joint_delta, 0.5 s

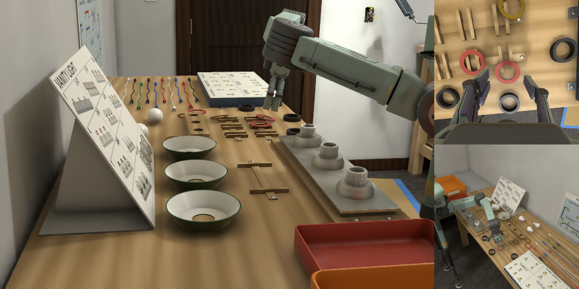R joints 38 107 91 82 85 96 76, 381 -577 907, 22 -4 -98, -26 -97 -2, 67. Torso joints 603. Base. Camera 917 809 1253, -24 -92 -31, -97 25 1

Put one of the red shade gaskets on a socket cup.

R499497503503505495498500 B500500500
